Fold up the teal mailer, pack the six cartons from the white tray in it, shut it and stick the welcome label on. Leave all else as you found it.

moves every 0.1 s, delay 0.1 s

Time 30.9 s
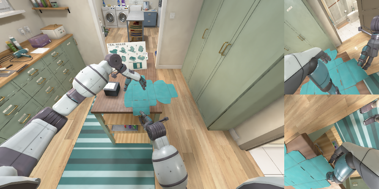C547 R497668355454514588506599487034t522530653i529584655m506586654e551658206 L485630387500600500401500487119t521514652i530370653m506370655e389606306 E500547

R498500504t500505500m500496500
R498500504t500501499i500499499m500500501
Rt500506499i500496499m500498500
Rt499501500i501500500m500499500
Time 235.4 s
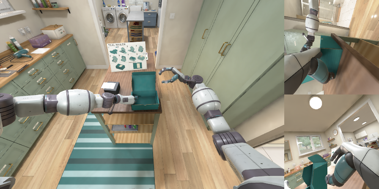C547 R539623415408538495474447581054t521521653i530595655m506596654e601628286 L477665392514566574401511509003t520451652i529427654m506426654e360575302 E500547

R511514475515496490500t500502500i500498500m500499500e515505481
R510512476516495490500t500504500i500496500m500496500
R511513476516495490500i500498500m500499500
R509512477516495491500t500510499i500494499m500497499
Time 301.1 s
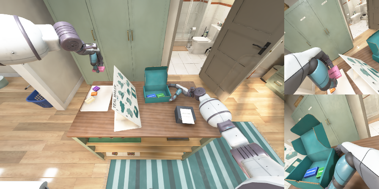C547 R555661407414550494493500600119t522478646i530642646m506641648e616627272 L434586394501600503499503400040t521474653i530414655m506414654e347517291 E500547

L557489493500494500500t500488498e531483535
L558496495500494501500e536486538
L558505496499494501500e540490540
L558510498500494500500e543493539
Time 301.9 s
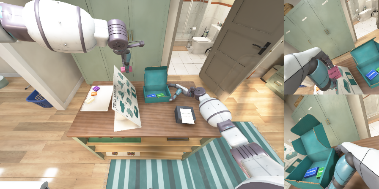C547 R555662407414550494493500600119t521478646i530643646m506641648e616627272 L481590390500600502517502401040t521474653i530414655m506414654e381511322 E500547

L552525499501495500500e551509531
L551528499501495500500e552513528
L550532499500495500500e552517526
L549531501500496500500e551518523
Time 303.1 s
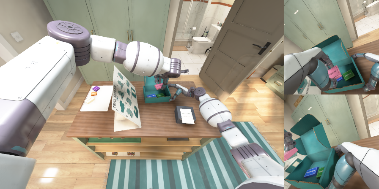C547 R555661407414550494493500600119t521479646i530643646m506641648e616627272 L537632395499600501531501405040t521474653i530414655m506414654e442538343 E500547

L513532524e522524499
L505518516
hold
hold
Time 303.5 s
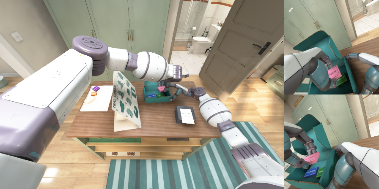C547 R555661407414550494493500600119t521479646i530642646m506641648e616626272 L543643402499600501531502405040t521474653i530414655m506414654e448545343 E500547

hold
hold
L500501501501500500500
L500511501
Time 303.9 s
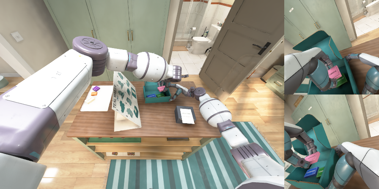C547 R555661407414550494493500600119t521479646i530643646m506641648e616627272 L543643403500600502530502405040t521474653i530414655m506414654e448545343 E500547

Rt501509503 L500528500
L499540500e508524498
L500538501e509522498
L500529501e507517498
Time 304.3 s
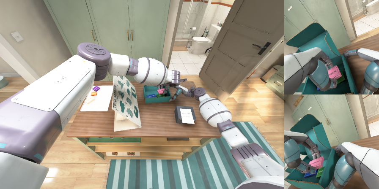C547 R555662407414550494493500600119t521479646i530643646m506641648e616627272 L543655403499600502530502405040t521474653i530414655m506414654e451553342 E500547

L499523500
L500514500
hold
L500501499t500494499i500504499m500502500
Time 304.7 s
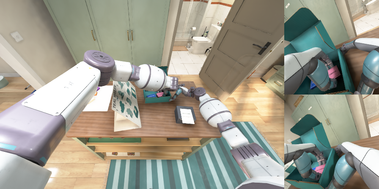C547 R555661407414550494493500600119t521479646i530642646m506641648e616627272 L543663403500600503530503405040t521474653i530414655m506414654e452558342 E500547

Lt500501500i500501500m500501500
Li500499500m500499500
hold
Lt501500500i500498500m500498500
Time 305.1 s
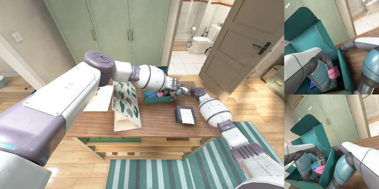C547 R555661407414550494493500600119t521479646i530642646m506641648e616627272 L543663403500600503530503405043t521476653i530412655m506412655e452558342 E500547

Lt500501500
Li500498500m500498500
Lt500501500
Lt500503500i500496500m500496500
L500499500t500504500i500495500m500494500
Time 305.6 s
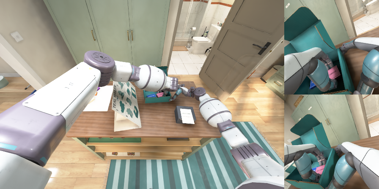C547 R555661407414550494493500600119t521479646i530642646m506641648e616627272 L543663403500600503530503405046t521477653i530410655m506410655e452558342 E500547

Lt500502500
hold
Li500499500
hold
L500496500
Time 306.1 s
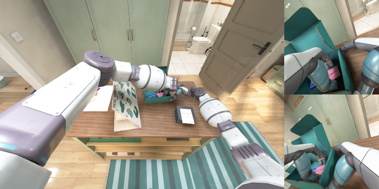C547 R555661407414550494493500600119t521479646i530642646m506641648e616627272 L543663403500600503530503405054t521479653i530405655m506405655e452557342 E500547

L500487500
L500476500e496484502
L500466499e494477503
L499457495e490472503
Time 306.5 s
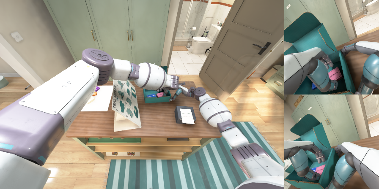C547 R555661407414550494493500600119t521479646i530642646m506641648e616627272 L543658403500600503530503405054t521479653i530405655m506405655e451554342 E500547

L497452488e485469503
L493450482499500500500e480466502
L486452476e475466500
L478456475e469468498
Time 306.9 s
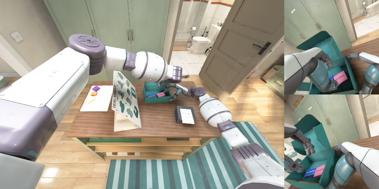C547 R555661407414550494493500600119t521479646i530642646m506641648e616627272 L540636397500600503530503405054t521479653i530405655m506404655e442538343 E500547

L470457480e463469496
L463460486e460471494
L459461492499499500500e458473492
L457462495499497500500e458474490
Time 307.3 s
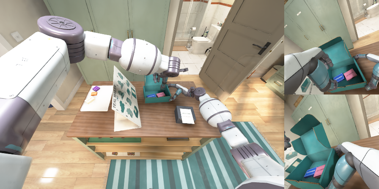C547 R555662407414550494493500600119t521479646i530643646m506641648e616627272 L527619390500600503530503405054t521479653i530405655m506404655e425526341 E500547

L455465497498496501500e458477488
L454466499499496501500e459479486
L453467500499496501500e459480484
L452469500499495500500e459482482
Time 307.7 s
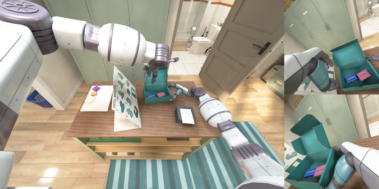C547 R555661407414550494493500600119t521479646i530642646m506641648e616627272 L509604389500600503535503406054t521479653i530405655m506404655e407517335 E500547

L451471501499494500500e460484481
L449473501499494500500e460484479
L449475500499494501500
L448477501500493501500
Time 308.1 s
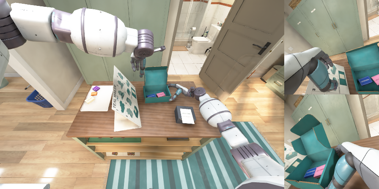C547 R555661407414550494493500600119t521479646i530643646m506641648e616627272 L488593389500600502543502410054t521479653i530405655m506404655e390511327 E500547

L447480501500493500500e463493476
L445484501499493500500t501501500i500499500m500499500e463494474
L445487500499493500500e464497474
L444490500500493501500e466500473
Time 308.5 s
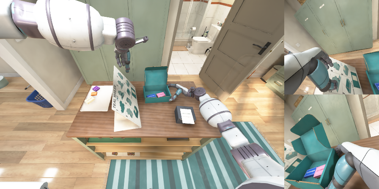C547 R555661407414550494493500600119t521479646i530642646m506641648e616627272 L466585390500600502551502414055t521480653i530405655m506404655e374509316 E500547

L444495500500493501500e467503473
L444498501500492500500e468505473
L443505501499492500500e470508474
L444509501500493501500t500501500i500499500e471511474
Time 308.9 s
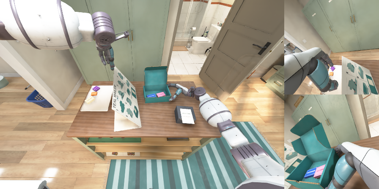C547 R555662407414550494493500600119t521479646i530643646m506641648e616627272 L443583390500600502560502420056t522480653i530404655m506404655e360511305 E500547

L445510502500493501500e474511474
L446518501500493501500e477514477
L448522501500493500500e479514478
L451527501500494500500e481516480
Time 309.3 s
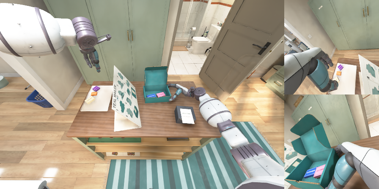C547 R555661407414550494493500600119t521479646i530643646m506641648e616627272 L420589392499600502568502427057t522481653i530403655m506404655e350517295 E500547

L454531502500494500500e484517483
L459538502500494501500e488518488
L464544502500495501500e491519492
L471547502501495501500e494518496
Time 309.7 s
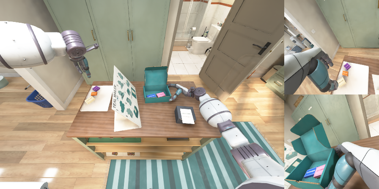C547 R555661407414550494493500600119t521479646i530643646m506641648e616627272 L401603392499600501574502433057t522481653i530403655m506404655e345524289 E500547

L476551502501496500500e498518500
L482554501501497500500e501519504
L486554501501498500500e503519506
L491557500e505521510
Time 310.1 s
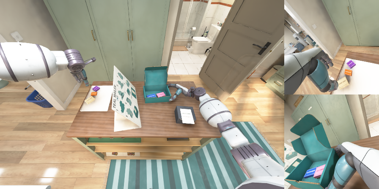C547 R555661407414550494493500600119t521479646i530642646m506641648e616627272 L392624393499600502577502437057t522481653i530403655m506404655e345532290 E500547

L494556502e506522511
L496553502e508521512
L498547501e508519511
L500532500
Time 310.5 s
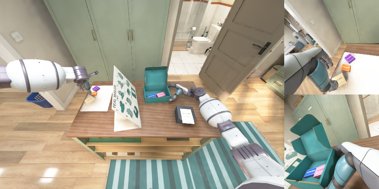C547 R555661407414550494493500600119t521479646i530642646m506641648e616626272 L389647394499600501578502437057t522481653i530403655m506404655e348540295 E500547

L501516499
hold
hold
L500501499
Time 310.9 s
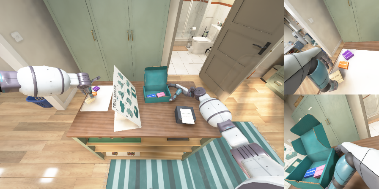C547 R555661407414550494493500600119t521479646i530642646m506641648e616627272 L389653394499600502578502437057t522481653i530403655m506404655e348542296 E500547

hold
L500502500t500499500i500501500m500501500
L499512501500500501500
L499523501
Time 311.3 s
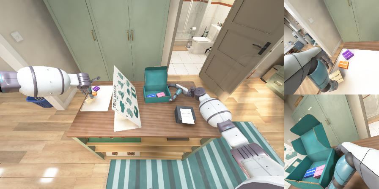C547 R555661407414550494493500600119t521479646i530642646m506641648e616627272 L389654394499600502578502437056t522480653i530404655m506404655e349543296 E500547

L499526501
L500521501e505507506
L500516500
L500513499
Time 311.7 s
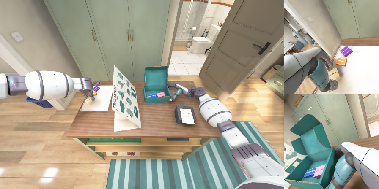C547 R555661407414550494493500600119t521479646i530642646m506641648e616627272 L389663394498600502578502437055t522480653i530404655m506404655e351547299 E500547

L500508499
hold
hold
Lt500499500i500502500m500502500
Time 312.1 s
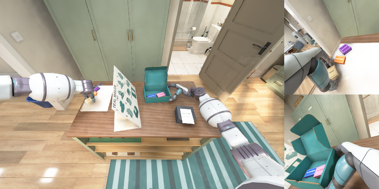C547 R555661407414550494493500600119t521479646i530642646m506641648e616627272 L389666394498600502578503437055t522480653i530404655m506404655e351548299 E500547

L500500500t499500500i500501500m500501500
Lt500496500i500503500m500502500
Lt500499500i500502500m500502500
Lt500496500i500503500m500503500
Lt500497500i500503500
Lt500499500i500502500
Lt500497500i500504500m500504500
Lt500496500
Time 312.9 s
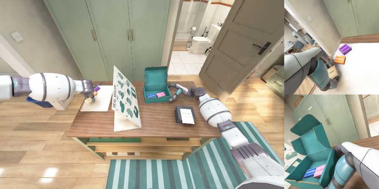C547 R555661407414550494493500600119t521479646i530642646m506641648e616627272 L389666394498600502578503437046t522476653i530410655m506409655e351548299 E500547

hold
Li500502499m500501499
Lt500494499i500505499m500502499
Rt499509503 Lt501489498i500507498m500504498
L499500501
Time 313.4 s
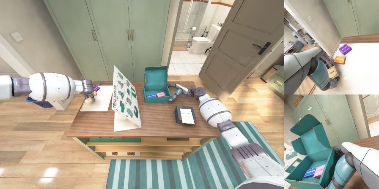C547 R555661407414550494493500600119t521479646i530642646m506641648e616627272 L389666394498600502578503437042t522474653i530412654m506411654e351548299 E500547

Lt501489498i500508499m500505499
hold
Lt500489498
hold
